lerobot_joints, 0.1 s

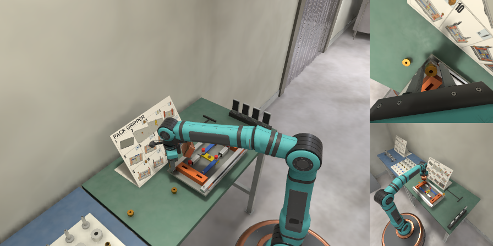R joints -17 1 99 0 80 146, 639 175 105, 0 0 -100, 77 -64 0, 40. Base. Camera -21 850 1130, 50 -59 -63, -77 -63 -2
{"j1.pos": -16.9, "j2.pos": 0.9, "j3.pos": 99.3, "j4.pos": -0.1, "j5.pos": 79.8, "j6.pos": 146.5, "grip.pos": 36, "forward.pos": 0.0, "left.pos": 0.0, "turn_left.pos": 0.0}

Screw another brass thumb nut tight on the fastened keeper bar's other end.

{"j1.pos": -17.0, "j2.pos": 0.8, "j3.pos": 99.4, "j4.pos": -0.1, "j5.pos": 79.6, "j6.pos": 146.3, "grip.pos": 36, "forward.pos": -0.2, "left.pos": 0.1, "turn_left.pos": 0.0}
